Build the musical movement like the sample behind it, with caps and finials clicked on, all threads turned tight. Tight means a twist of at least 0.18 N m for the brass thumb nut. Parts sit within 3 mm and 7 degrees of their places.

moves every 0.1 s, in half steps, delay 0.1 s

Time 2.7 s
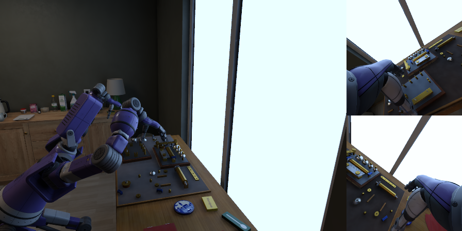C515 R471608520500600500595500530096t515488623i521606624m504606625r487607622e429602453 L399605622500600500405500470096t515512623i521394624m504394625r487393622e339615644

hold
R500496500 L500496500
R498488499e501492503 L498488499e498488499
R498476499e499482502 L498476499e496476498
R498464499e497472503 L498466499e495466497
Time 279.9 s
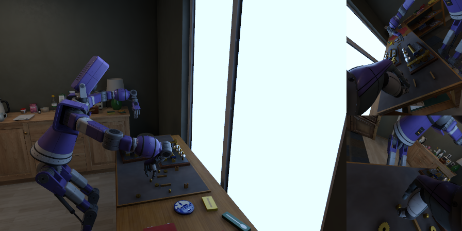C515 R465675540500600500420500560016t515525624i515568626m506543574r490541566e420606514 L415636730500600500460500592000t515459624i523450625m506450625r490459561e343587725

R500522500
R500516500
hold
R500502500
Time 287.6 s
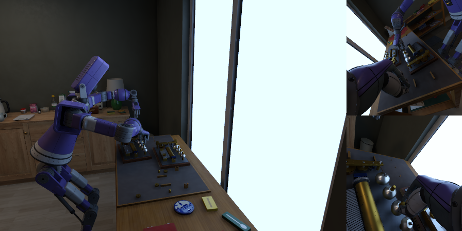C515 R444662634502600503560497580006t515531624i516559626m506545562r490543555e429605538 L415637730500600500460500592000t515459624i523450625m506450625r490459561e343587725

Rt500495500i499508499r500499505
Rt500498500i499506500m500499507r500499505
Ri500502500m500497506r500499505
Rm500499507r500499505
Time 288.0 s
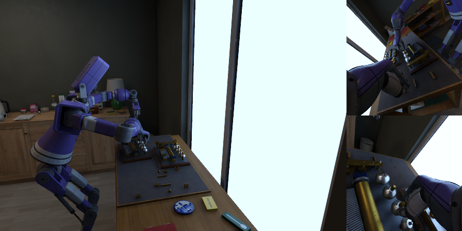C515 R444662634502600503560497580014t515526624i515566625m507545565r490542559e429605538 L415636730500600500460500592000t515459624i523450625m506450625r490459561e343587725

Ri500499500m500501504r500499505
R500498500m500501504r500499504
hold
R500494500
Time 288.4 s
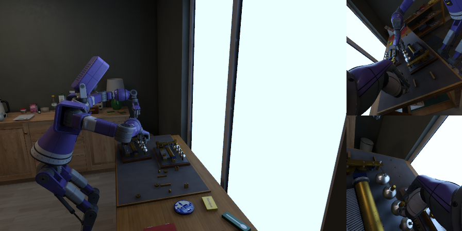C515 R444662634502600503560497580013t515527624i515566626m507544572r490541565e429605538 L415636730500600500460500592000t515459624i523450625m506450625r490459561e343587725

R501484498
R503474495500502500500t500498500i500502500m500500501
R507470479
R516470461500504500500e495474463
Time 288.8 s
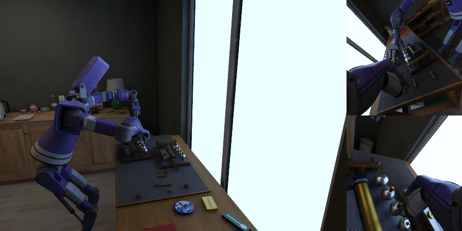C515 R444659634502600503560497580013t515527624i515566626m507543574r490540566e430604538 L415636730500600500460500592000t515459624i523450625m506450625r490459561e343587725

R526480439500508500500e488476444
R532492420499510502500e479484431
R538504408499512502500e471492420
R542510400500514500500e464492420
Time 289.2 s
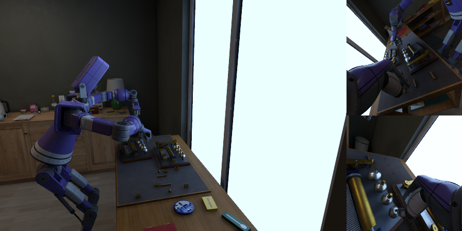C515 R449654622502600503564497577015t515525624i515568626m507544574r490540566e427599526 L415637730500600500460500592000t515459624i523450625m506450625r490459561e343587725

R542516400500512500500
R542514400499512502500
R542516398497512501500
R542516398498512499500
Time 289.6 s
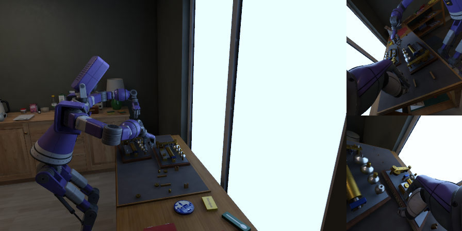C515 R458657600501600502571497570015t515525624i515568626m507544574r490540566e419598510 L415636730500600500460500592000t515459624i523450625m506450625r490459561e343587725

R542516400500512500500
R541514402499512502500e464488459
R542516400497514501500e468486465
R541516402498514499500
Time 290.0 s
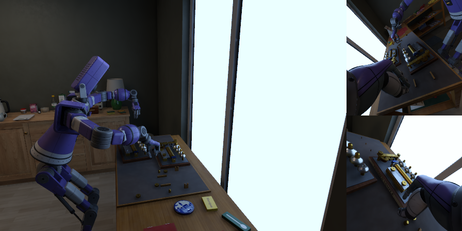C515 R467661578501600502577498564015t515525624i515568626m507544574r490540566e410597499 L415636730500600500460500592000t515459624i523450625m506450625r490459561e343587725

R540516404500512500500
R542514400499512502500
R541514402499512502500
R542516398498512499500
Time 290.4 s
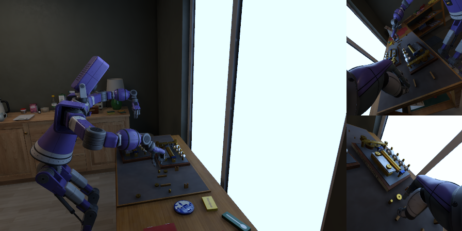C515 R476664556501600501583499556015t515525624i515568626m507544574r490540566e403596493 L415636730500600500460500592000t515459624i523450625m506450625r490459561e343587725

R542516400498512499500
R541514402500512500500
R541516402500514500500e504500502
R540516408498512499500
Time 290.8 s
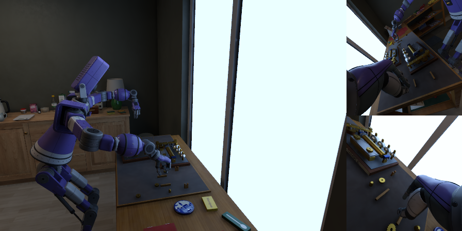C515 R485667534500600501588499548015t515525624i515568626m507544574r490540566e401597491 L415636730500600500460500592000t515459624i523450625m506450625r490459561e343587725

R535516419498510499500
R525520437499508502500
R517516457
R510512478498502499500
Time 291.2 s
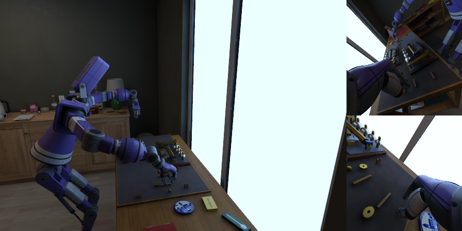C515 R493671516500600501591500541015t515525624i515568626m507544574r490540566e403598493 L415636730500600500460500592000t515459624i523450625m506450625r490459561e343587725

R504506491498502499500
R501502498
hold
R500500500
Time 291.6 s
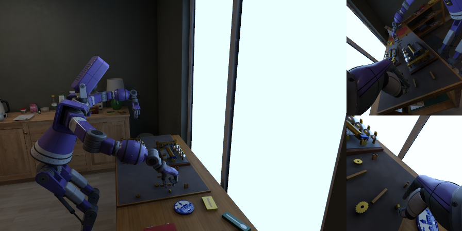C515 R494673513500600500592500540015t515525624i515568626m507544574r490540566e404599494 L415636730500600500460500592000t515459624i523450625m506450625r490459561e343587725

hold
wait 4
R500508500
R500516500
R499524502
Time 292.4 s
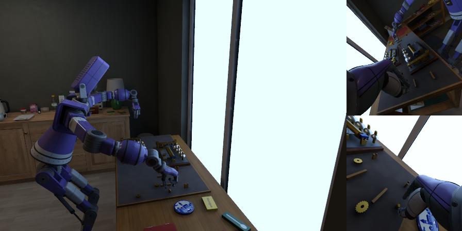C515 R494674513500600500592500539015t515525624i515568626m507544574r490540566e404600494 L415636730500600500460500592000t515459624i523450625m506450625r490459561e343587725

R499528502
R499524502
R500516500
hold
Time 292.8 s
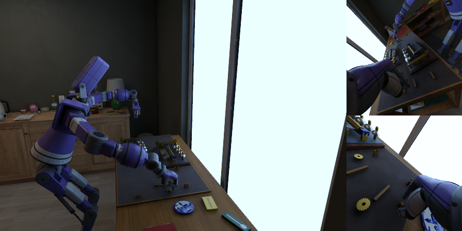C515 R494679514500600500592500540015t515525624i515568626m507544574r490540566e405602495 L416636730500600500460500592000t515459624i523450625m506450625r490459561e343587725

R500502500
Rt500503500i500497500
Rt500505500i500494500
hold
Rt500504500i501494500
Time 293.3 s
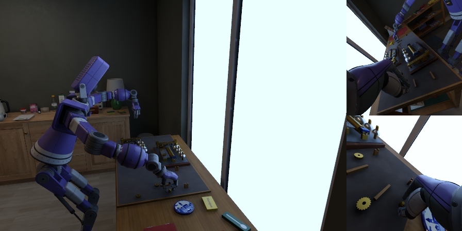C515 R494680514500600500592500540012t515528624i515566626m507544574r490540566e405603495 L415636730500600500460500592000t515459624i523450625m506450625r490459561e343587725

Rt500504500i501494500
Ri501494500
Rt499504500i500494500
Rt500501500i500497499
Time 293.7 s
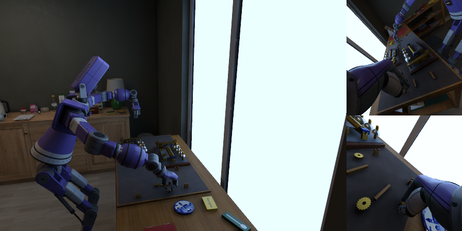C515 R494680514500600500592500540004t515532624i516559626m507544574r490540566e405603495 L415636730500600500460500592000t515459624i523450625m506450625r490459561e343587725

Rt501506498i501494497m500500498r500500499
Rt502511497i502490496m500500497r500500497
Rm500500497
Rt501511497i501490497m500500497r500500497
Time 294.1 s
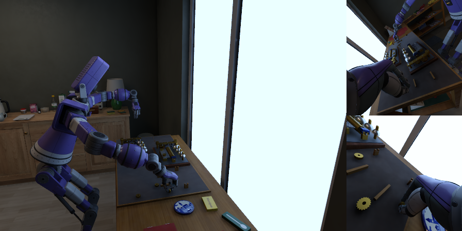C515 R494680514500600500592500540003t515533624i516557625m507544573r490540565e405603495 L415637730500600500460500592000t515459624i523450625m506450625r490459561e343587725

Rm500500497r500500497
Rm500500497
Rm500500497r500500497
R500498500
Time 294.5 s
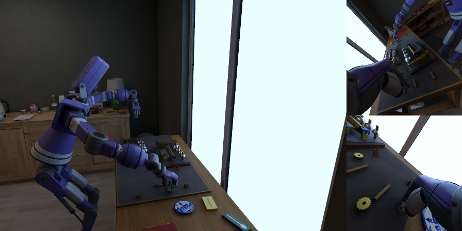C515 R494680514500600500592500540002t515533624i516557626m507544569r490540561e405603495 L415636730500600500460500592000t515459624i523450625m506450625r490459561e343587725

R500490500m500500497r500501497
R499480502
R497468507m500500497r500501498
R492462516
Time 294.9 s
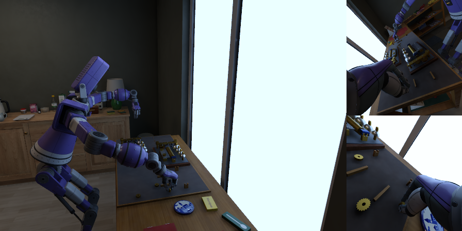C515 R494677514500600500592500540002t515533624i516557626m507544566r490541558e404602495 L416636730500600500460500592000t515459624i523450625m506450625r490459561e343587725

R486460535501496498500m500501498r500501498
R477462555500494500500
R468470573500494500500i502489496m500501499r500501499e490476489
R464480587500492500500t501511496
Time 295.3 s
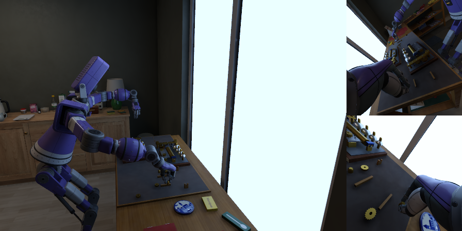C515 R491669521500600500591500542003t515533624i516557626m507545564r490542556e401597492 L415636730500600500460500592000t515459624i523450625m506450625r490459561e343587725

R461484594502490501500
R459486598502492501500
R461486594501492498500
R461488594501490498500
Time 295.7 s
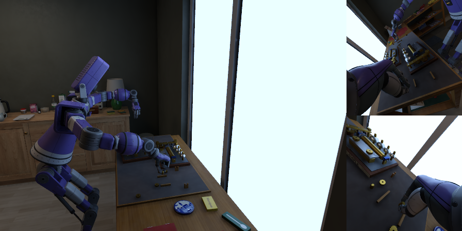C515 R482665541501600500588499547003t515533624i516557625m507545563r490543556e401595491 L416637730500600500460500592000t515459624i523450625m506450625r490459561e343587725

R460488596502490501500
R460486596502492501500e526498521
R461486594502492501500e528498524
R461486594500490500500e532502530
